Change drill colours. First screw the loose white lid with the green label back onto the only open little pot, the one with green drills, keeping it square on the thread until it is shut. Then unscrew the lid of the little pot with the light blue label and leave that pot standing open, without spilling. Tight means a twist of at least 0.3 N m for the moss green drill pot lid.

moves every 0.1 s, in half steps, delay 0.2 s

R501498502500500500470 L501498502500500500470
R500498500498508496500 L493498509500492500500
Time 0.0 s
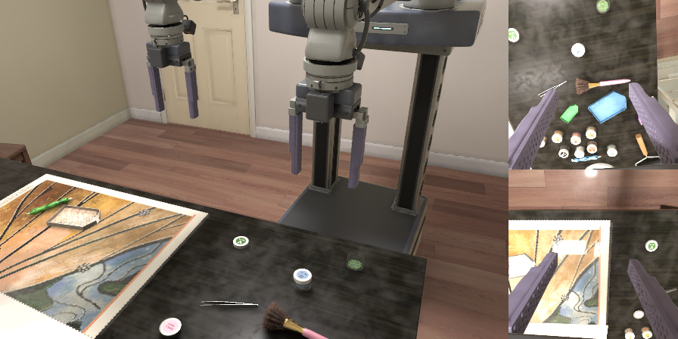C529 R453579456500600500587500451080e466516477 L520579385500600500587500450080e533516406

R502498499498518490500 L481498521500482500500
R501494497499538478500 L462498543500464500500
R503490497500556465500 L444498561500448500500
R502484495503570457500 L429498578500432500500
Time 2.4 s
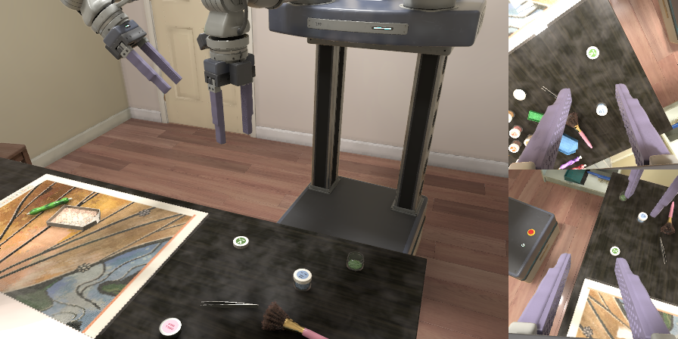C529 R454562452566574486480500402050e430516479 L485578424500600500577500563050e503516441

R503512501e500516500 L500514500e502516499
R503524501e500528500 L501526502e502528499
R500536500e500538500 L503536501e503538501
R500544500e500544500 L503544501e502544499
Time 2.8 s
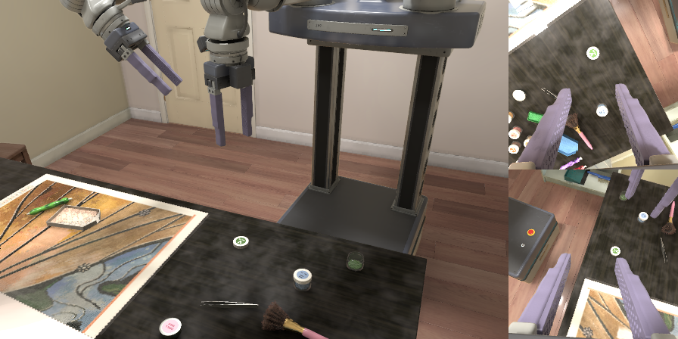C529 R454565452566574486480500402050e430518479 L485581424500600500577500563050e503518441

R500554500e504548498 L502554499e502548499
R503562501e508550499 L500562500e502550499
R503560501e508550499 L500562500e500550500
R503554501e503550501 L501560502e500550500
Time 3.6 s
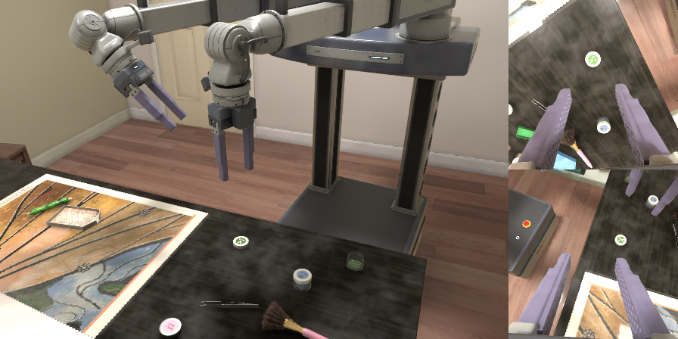C529 R454585452565575486480500402050e431538479 L485600424500600500577500563050e503538441

R502552499e500550500 L500560500e500550500
R502556499e502550499 L500562500e500550500
R501556502e502550499 L500562500e500550500
R501554502e500550500 L503560501e502550499
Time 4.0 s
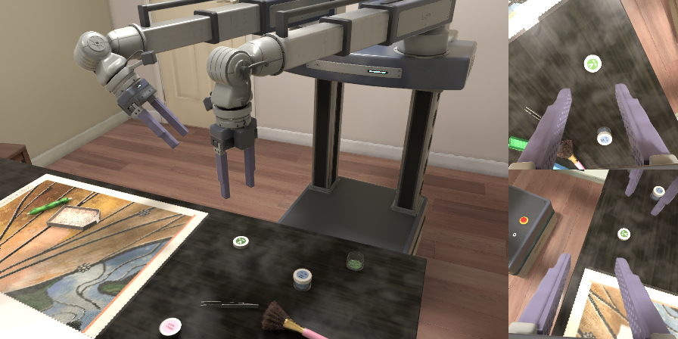C529 R454595452565575486480500402050e431548479 L485610424500600500577500563050e503548441

R501554502e500550500 L503562501e502550499
R503554501e502550499 L501560502e502550499
R503554501e500550500 L500560500e500550500
R502554499e500550500 L500560500e500550500
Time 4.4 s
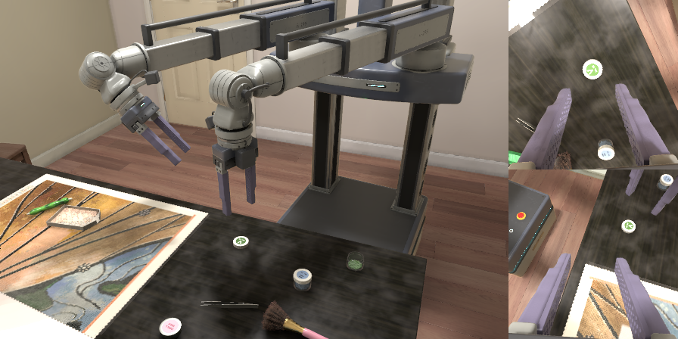C529 R454605452565575486480500402050e431558479 L485620424500600500577500563050e503558441

R500554500e500550500 L502560499e502550499
R500552500e500548500 L503560501e502548499
R501548502e498550501 L501556502e502550499
R501540502e494550501 L501548502e500550500
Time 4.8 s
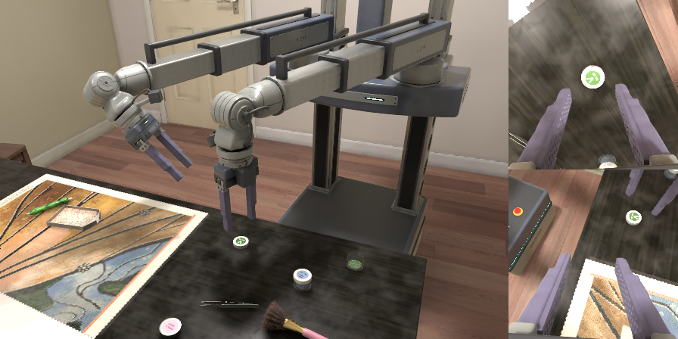C529 R454615452565575486480500402050e431568479 L485630424500600500577500563050e503568441

R501528502e496536500 L500534500e500536500
R500514500e498520501 L502516499e502520499
R502502499
hold
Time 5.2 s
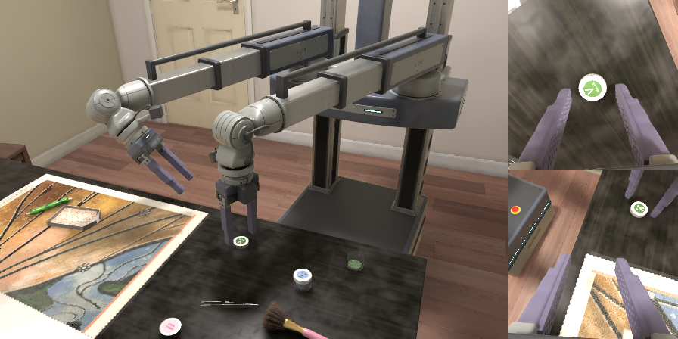C529 R454621452566574486480500402050e430575479 L485638424500600500577500563050e503575441

L501498502
hold
hold
hold
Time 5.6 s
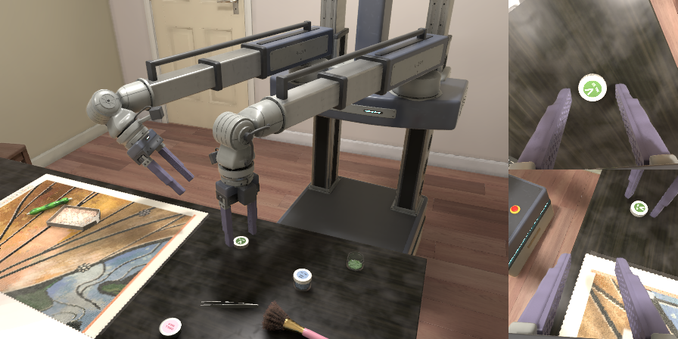C529 R454621452566574486480500402050e430575479 L485638424500600500577500563050e503575441

R501504502e500508500 L500506500e502508499
R501514502e500516500 L500514500e502516499
R500518500e500522500 L500520500e502522499
R500512500e500514500 Le502514499
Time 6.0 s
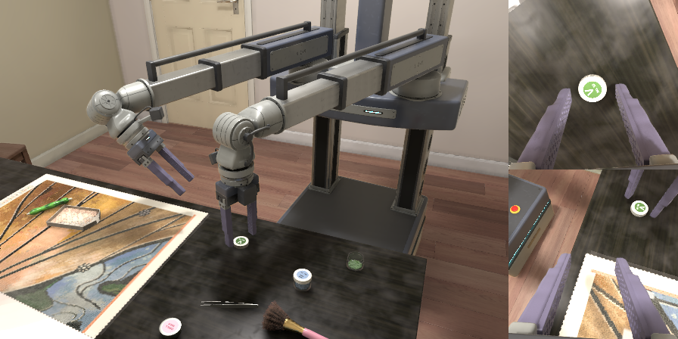C529 R454623453566574486480500402050e430576479 L485640424500600500577500563050e503576441

hold
hold
hold
hold
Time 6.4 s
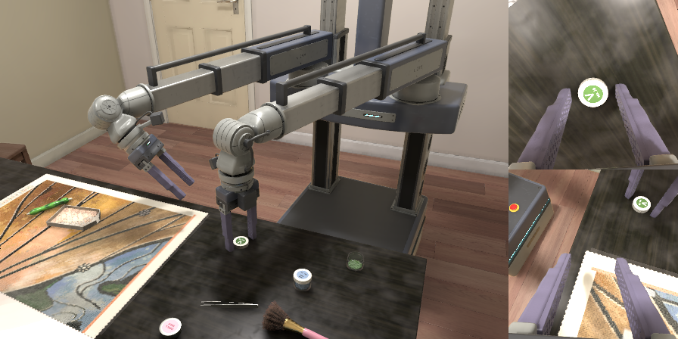C529 R454624452566574486480500402050e430578479 L485641424500600500577500563050e502578441

L503498501500500500460
L503498501500500500460
L502498499500500500460
L500498500
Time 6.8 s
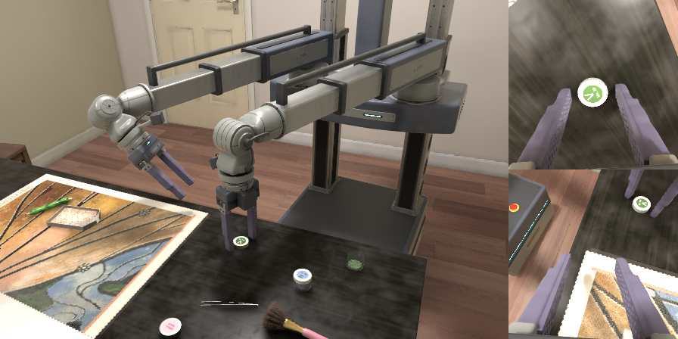C529 R454624452566574486480500402050e430578479 L485641424500600500577500563050e503578441

hold
L501498502500500500460
L501498502500500500466
hold
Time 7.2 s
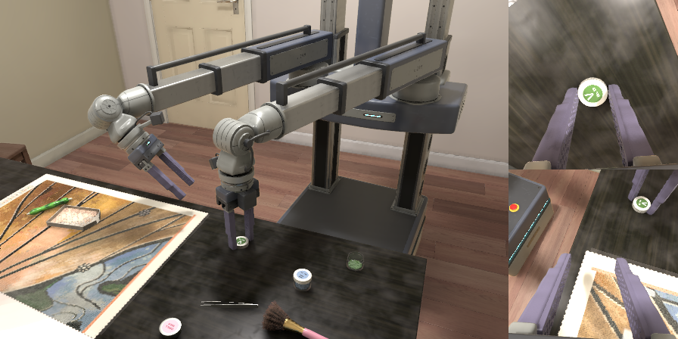C529 R454624452566574486480500402050e430578479 L485641424500600500577500563033e503578441

hold
L502498499
hold
hold
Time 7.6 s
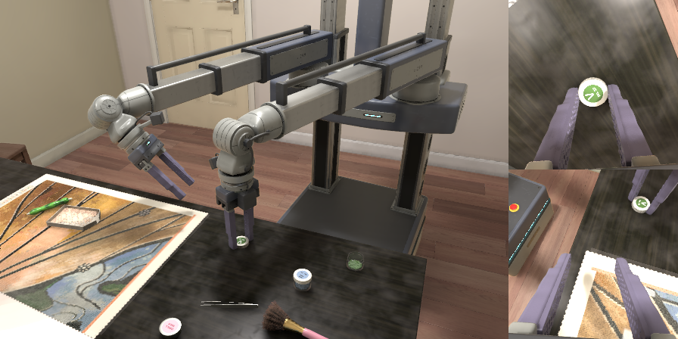C529 R454624452566574486480500402050e430578479 L485641424501600500577500563032e502578441

hold
hold
hold
R503494501 L500494500
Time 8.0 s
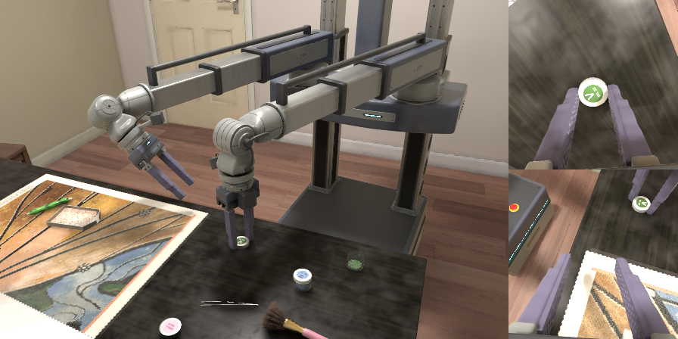C529 R454624452566574486480500402050e430578479 L485641424501600500577500563032e503578441

R503482501e500484500 L500482500e503484501
R502464499e500468500 L501466502e503468501
R500452500e499456498 L501454502e503456501
R500454500e500458500 L501454502e503458501
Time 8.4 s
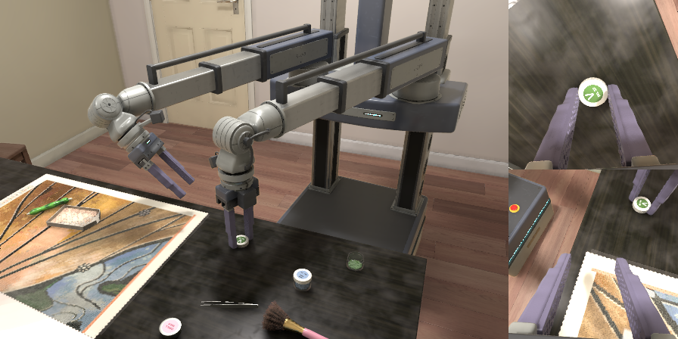C529 R454622452566574486480500402050e430575479 L485638424501600500577500563032e502575441

R501468502e500472500 L502468499e503472501
hold
hold
L501500502
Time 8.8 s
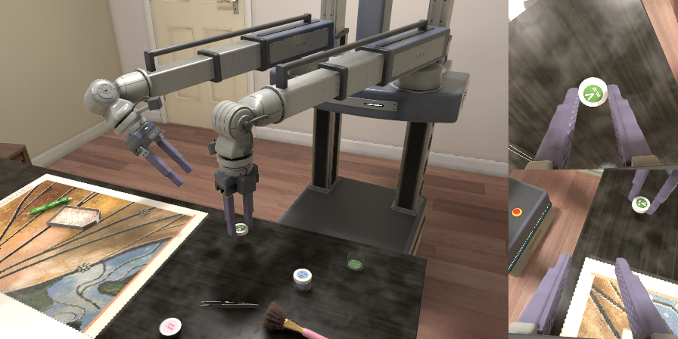C529 R454616452566574486480500402050e430569479 L485632424501600500577500563032e503569441

hold
hold
L519498494499484503500
L542498486497466503500
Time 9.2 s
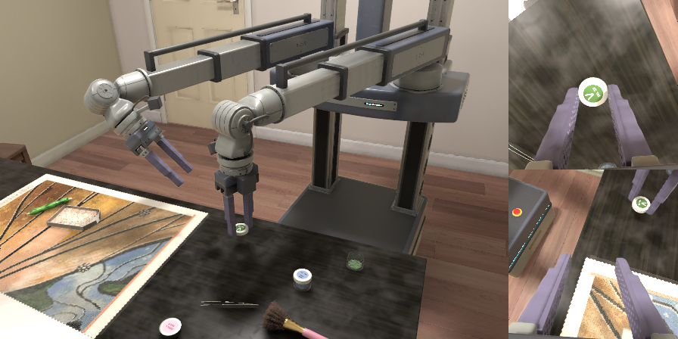C529 R454616452566574486480500402050e430569479 L485632424501600500577500563032e503569441

L577498476498442505500
L600498470499424507500
L621498463497408508500
L629498462497400508500
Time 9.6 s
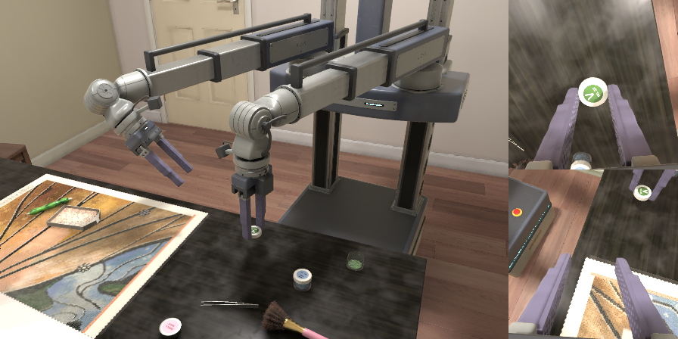C529 R454616452566574486480500402050e430569479 L497632420498600499552502586032e515569439

L635498459499396509500
L632496458500396511500
L626496459501400513500
L615496464502410510500
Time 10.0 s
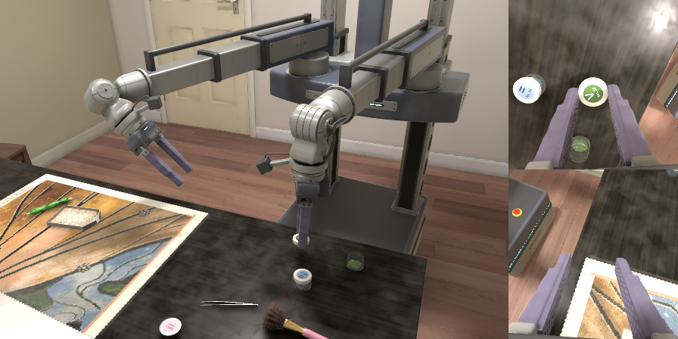C529 R454616452566574486480500402050e430569479 L525632411493600495477504597032e540569436

L592496471501430508500
L566498480502450506500
L534498492502474504500
hold
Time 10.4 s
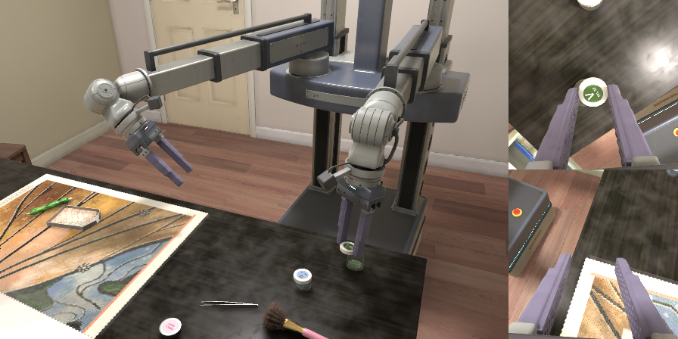C529 R454616452566574486480500402050e430569479 L541632406490599492440500580032e558569433

hold
L500498500
hold
hold
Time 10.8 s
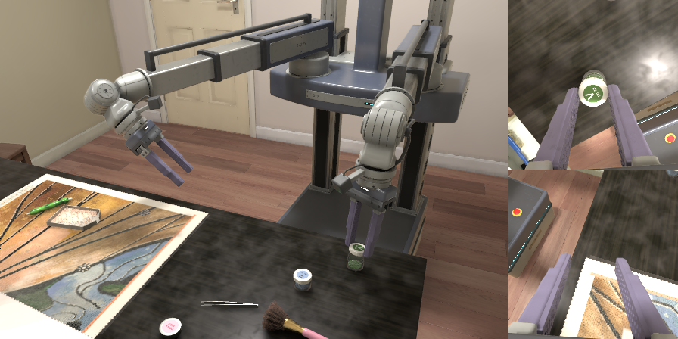C529 R454616452566574486480500402050e430569479 L542632405490599492437499577032e559569432

hold
R500506500e500508500 L501506502e499508503
R500516500e500518500 L501516502e499518503
R500520500e500522500 L500520500e499522503
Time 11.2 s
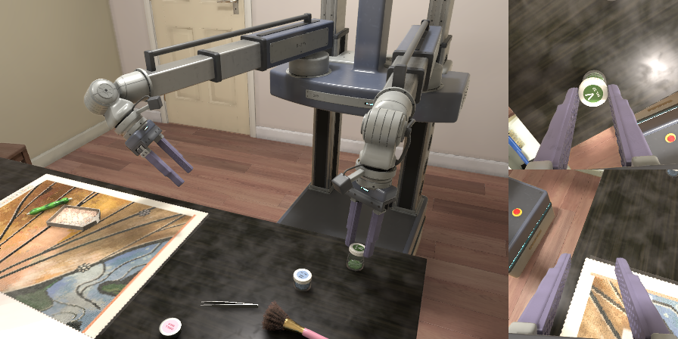C529 R454616452566574486480500402050e430570479 L542632405490599492437499577032e559570432

R503512501e500514500 L500512500e498514501
hold
hold
hold
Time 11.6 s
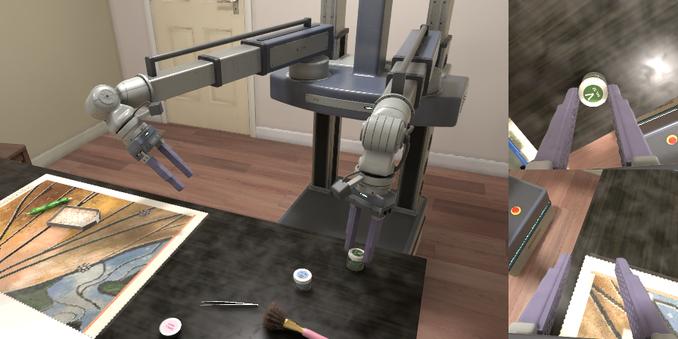C529 R454619452566574486480500402050e431573479 L542635405490599493437499577032e559573432

hold
L497498499
L495498498499500498500
L495498498
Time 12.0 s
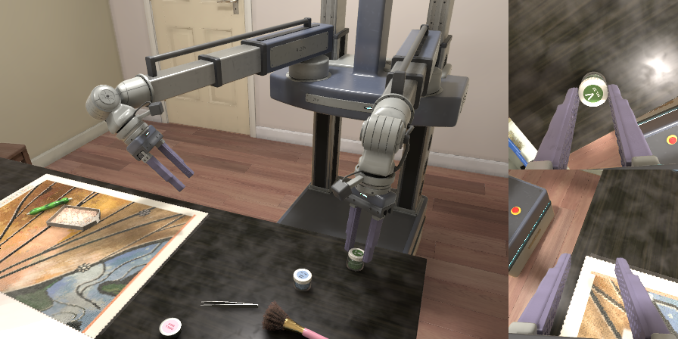C529 R454619452566574486480500402050e431573479 L542635405490599492437499577032e559573432

L497498499501500497500
L500500500503500497500
L500500500506500493500
L500500500507500491500
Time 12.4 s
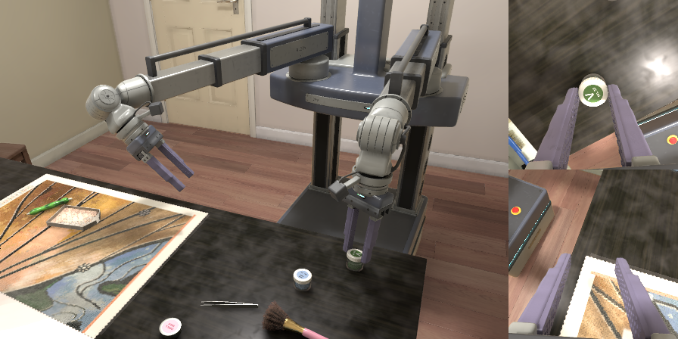C529 R454619452566574486480500402050e431573479 L541635405492599494437500577032e557573431

L497500499507500491500
L500500500507500491500
L500498500508500492500
hold
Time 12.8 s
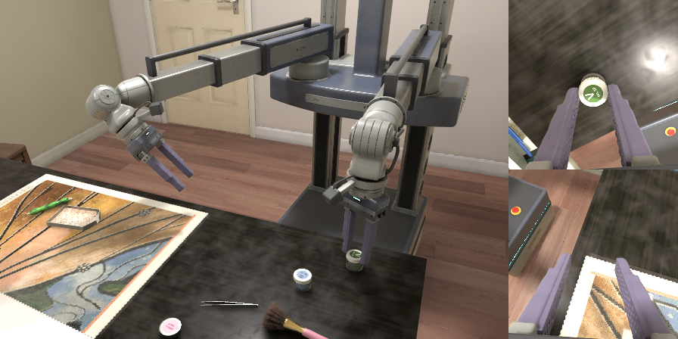C529 R454619452566574486480500402050e431573479 L541635405498600498437501577032e554573428

hold
hold
hold
hold
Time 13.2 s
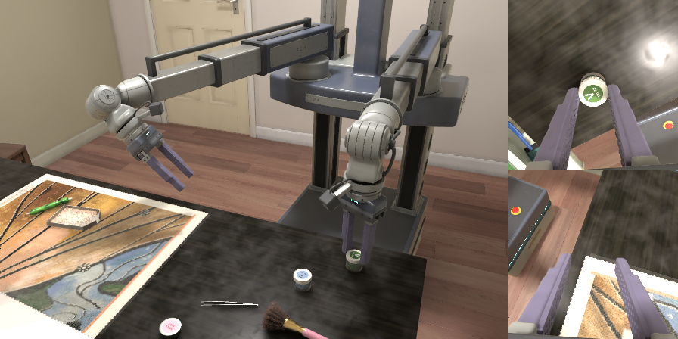C529 R454619452566574486480500402050e431573479 L541635404500600500437500577032e552573427

hold
L498498501
hold
hold
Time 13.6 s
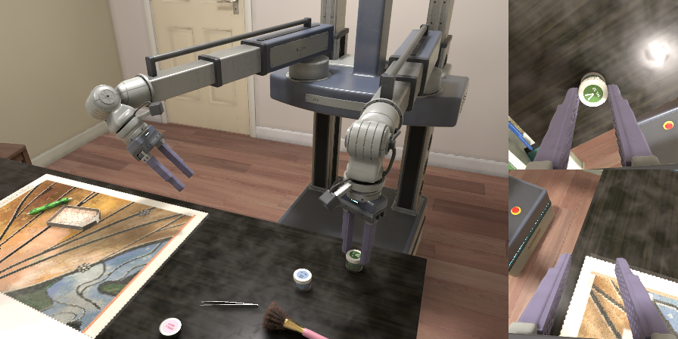C529 R454619452566574486480500402050e431573479 L541635404500600500437500577032e552573427

hold
hold
R500500500 L501500502
L501502502
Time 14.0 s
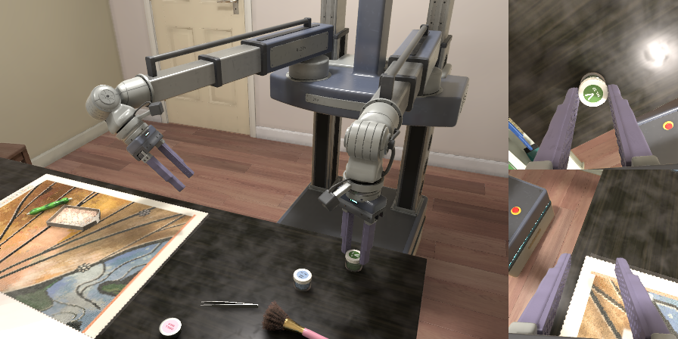C529 R454619452566574486480500402050e431573479 L541635404500600500437500577032e552573427

hold
hold
hold
R501500502
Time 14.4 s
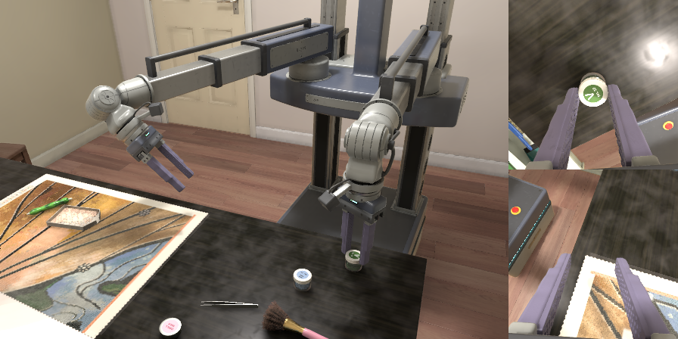C529 R454619452566574486480500402050e430573479 L541636405500600500437500577032e552573427

L502502499
R501502502
hold
hold
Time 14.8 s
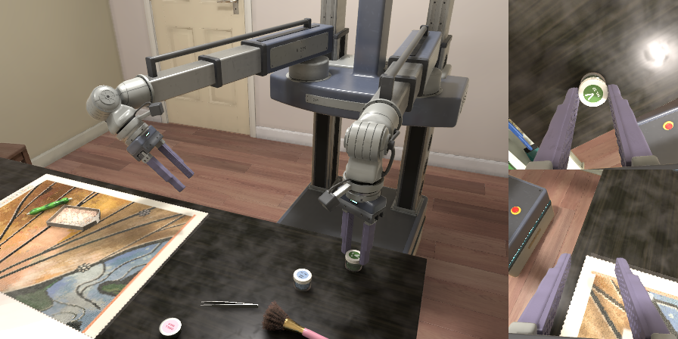C529 R454619453566574486480500402050e431573479 L541636405500600500437500577032e552573427

hold
L500502500499524498500
L500502500499554498500
L500502500500586500500
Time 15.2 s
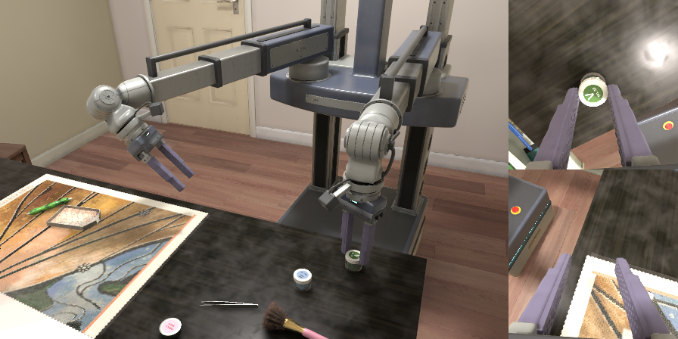C529 R454619453566574486480500402050e431573479 L541636405500600500440500580032e552573427

L500502500500606500500
L500502500500616500500
L500502500500618500500
L501502502500618500500
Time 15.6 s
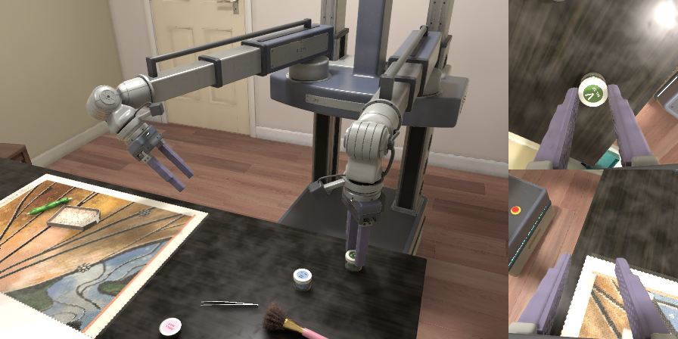C529 R454619453566574486480500402050e431573479 L541636405500600500499500600032e552573427

L501502502500618500500
L501502502500618500500
L501502502502618499500
L501502502502618499500
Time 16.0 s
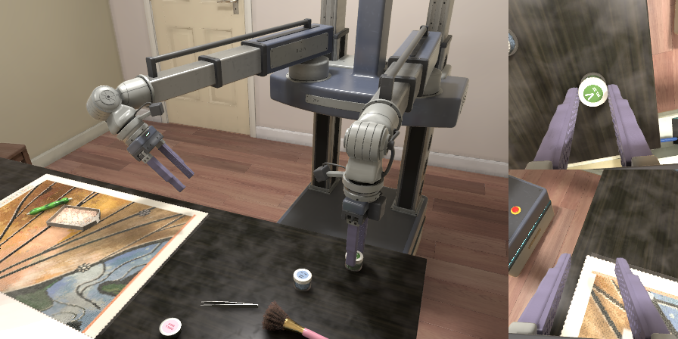C529 R454620453566574486480500402050e431573479 L541636404500600499570501572032e552573427

L501502502500618500500
L501502502500616500500
L502500504500618500500
L503500503501618497500
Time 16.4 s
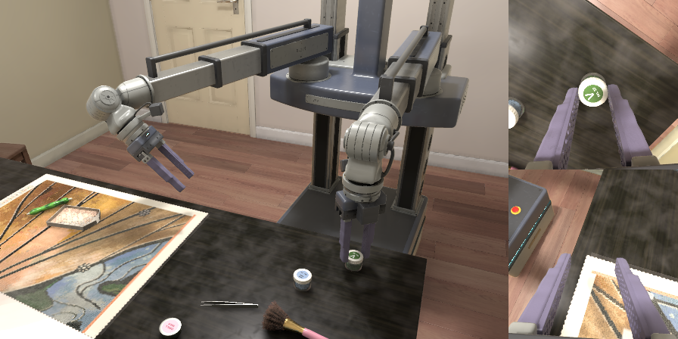C529 R454620453566574486480500402050e431573479 L541636404500600499600500503032e552573427

L503500503499620498500
L503500503501618497500
L503500501502620499500
L503500501501618497500
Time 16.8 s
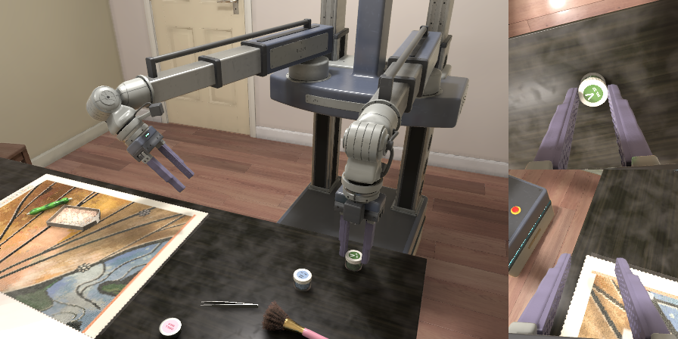C529 R454620453566574486480500402050e431573479 L540636404500600499573500432032e552573427

L504500500500618500500
L504500500499618498500
L504500500499618498500
L504500500499620498500
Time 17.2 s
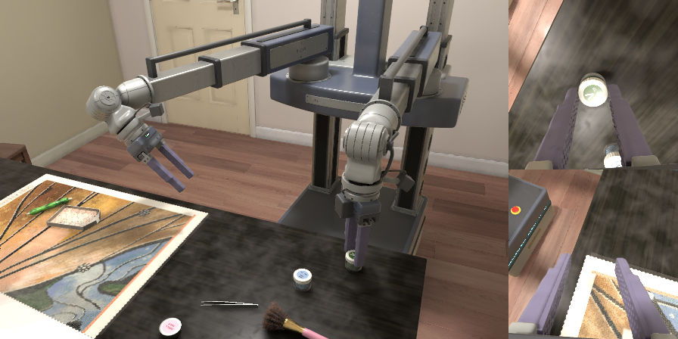C529 R454620453566574486480500402050e431573479 L540636405499600500504500400032e552573427

L504500500499616498500
L504500498499602498500
L504500498499580498500
L504500498499548498500
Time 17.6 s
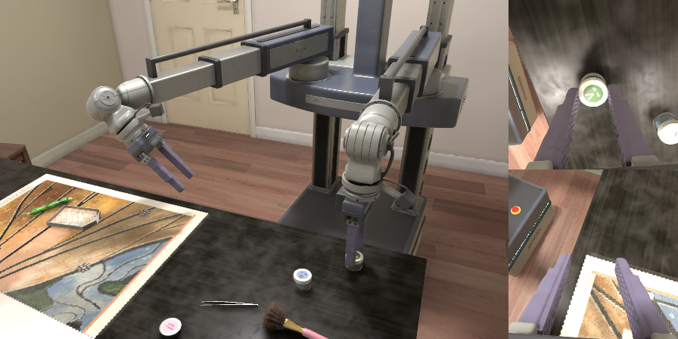C529 R454620453566574486480500402050e431573479 L540636405500600500430500428032e552573427

hold
R500498500
hold
hold
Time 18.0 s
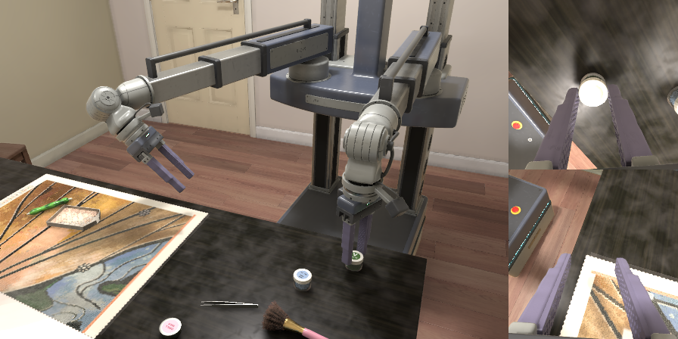C529 R454620453566574486480500402050e431573479 L540636405500600500421500439032e552573427

R500496500 L504496500
R500488500e500490500 L504488500e500490500
R502480499e500484500 L502482499e500484500
R503480501e500484500 L500482500e499484498
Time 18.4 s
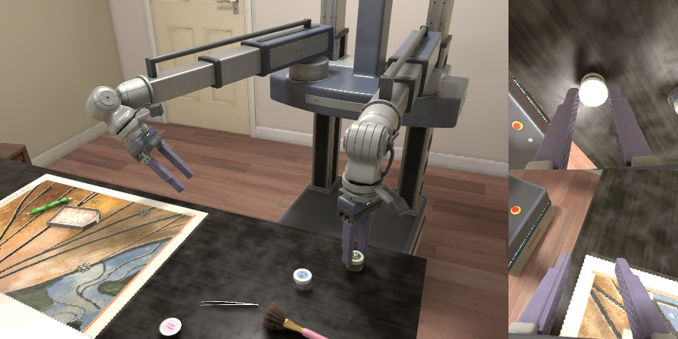C529 R454619452566574486480500402050e430573479 L541635405500600499421500439032e552573427

R501490502
hold
hold
hold
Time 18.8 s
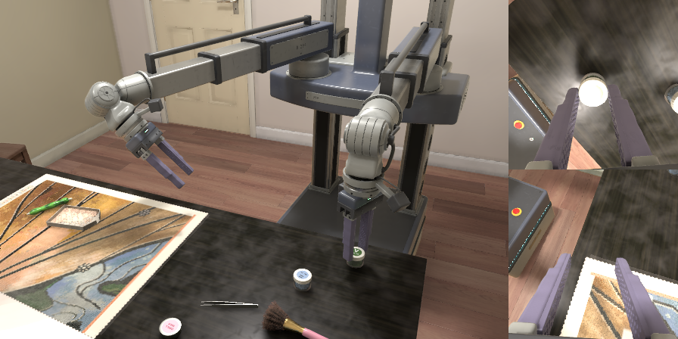C529 R454617453566574486480500402050e430571479 L541634404500600499421500439032e552571427

R514498487 L494498502501496508500
R532498473 L488496503505488517500
R557498451 L481492506509478531500
R575498437 L473486507513470540500
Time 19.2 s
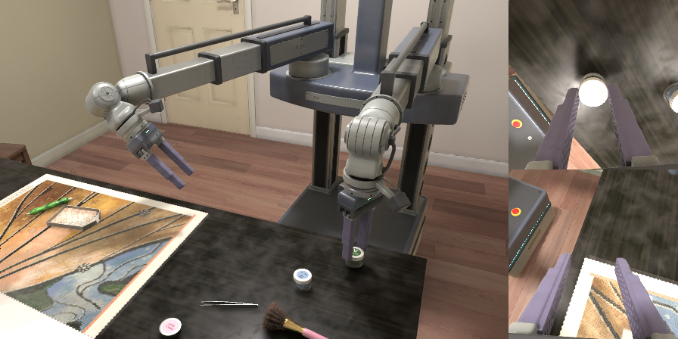C529 R458617449566574486480500402050e433571477 L539633405493600501424496435032e554571427

R591496424 L466476508518466547500
R599496421 L462464508521464550500
R600498420 L462454508526464550500
R602498419 L461442510528464551500
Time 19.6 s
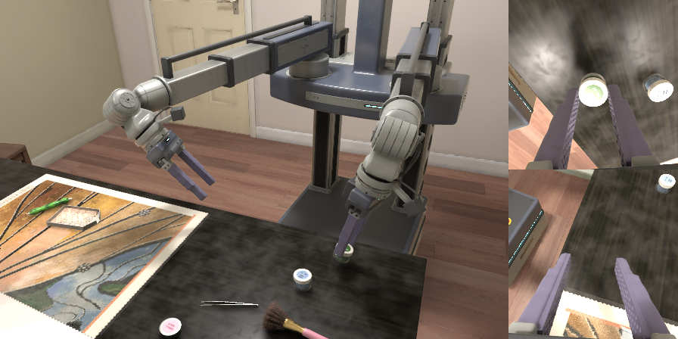C529 R472617436566574486480500402050e446571465 L534630406467594508441485421032e564571424

R604498423 L464436507530468548500
R606496428 L466434508530472544500
R610496433 L472442506526480535500
R612496441500502500500 L481456506517486525500
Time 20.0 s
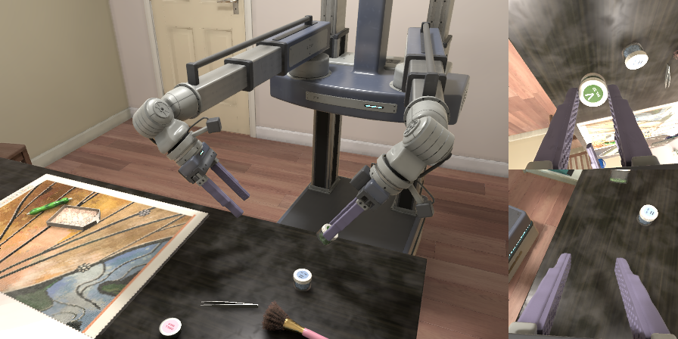C529 R493617421566574487480500402050e463571451 L526619408437576514465488407032e573571423

R614498451 L488474503510494513500
R608496462
R586496476
R562496486499500498475 L501498502
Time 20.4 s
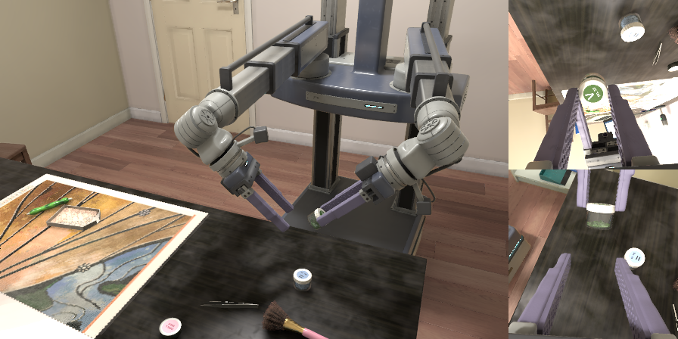C529 R514617410566574486479501402050e482571442 L524613408428567516472493404032e576571422

R533496495
hold
hold
hold
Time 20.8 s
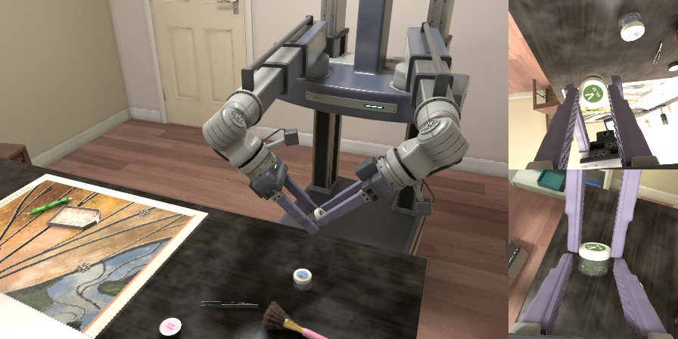C529 R523617408566574486479500402038e489571441 L524613408428567516472493404032e576571422

hold
hold
R498498501500500500493
R498498501500500500504
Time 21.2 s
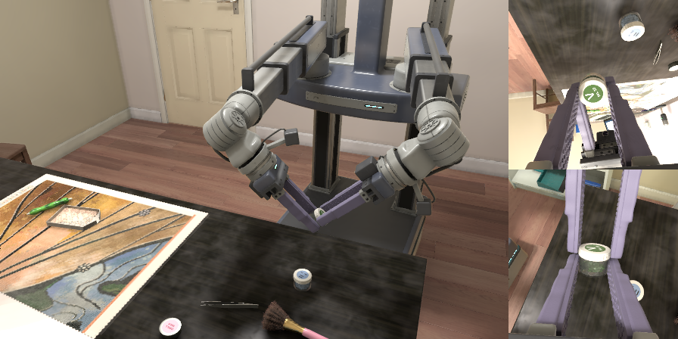C529 R523617408566574486479500402031e489571441 L524613408428567516472493404032e576571422

hold
hold
hold
hold
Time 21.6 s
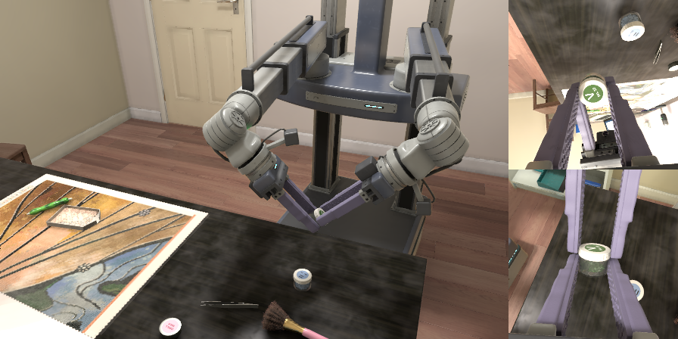C529 R522617408566574486479500402031e489571441 L524613408428567516472493404032e576571422

hold
hold
L501498502490508502500
L501498502478518505500
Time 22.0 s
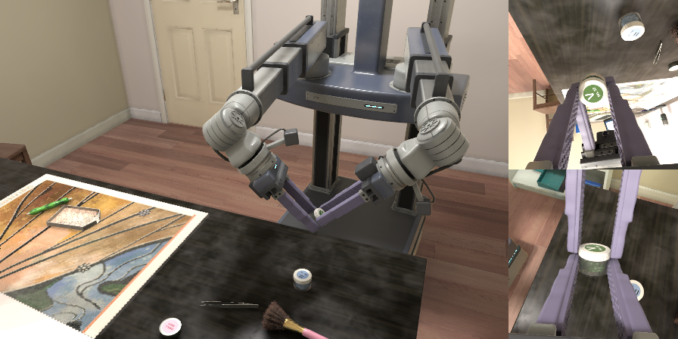C529 R522617408566574486479500402031e489571441 L524613408428567516472493404032e576571422

L501498502466530508500
L501498502460538508500
L501498502456540510500
L501498502456540510500
